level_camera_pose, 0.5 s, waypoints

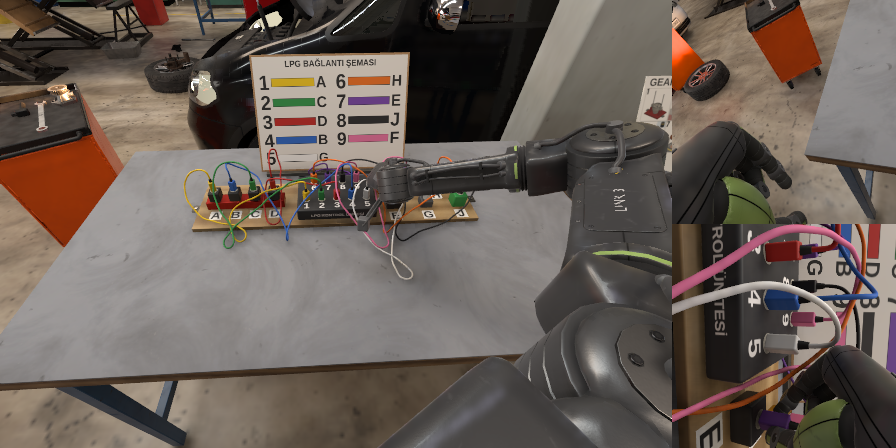R 149 496 603, 56 72 41, -59 0 81, 0, tips 14 37 124, 16 59 126, 7 44 64, -9 41 57, -22 41 52. L -510 338 41, 12 99 11, 68 0 -73, 11, tips 15 -28 124, 15 -66 125, 6 -43 75, -10 -40 66, -22 -39 59. Base. Head -33 45. Camera 1375, 0 71 70, 100 0 0
R537624401556572541441500581000t500500500i500500500m500500500r500500500l500500500 L372585260512599511568500427011t500500500i500500500m500500500r500500500l500500500 B500500500 E500500

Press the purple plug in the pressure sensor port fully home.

R538625400556572541441500581000t505532485i506469484m500501499r499502499l500501499 Ll500500499
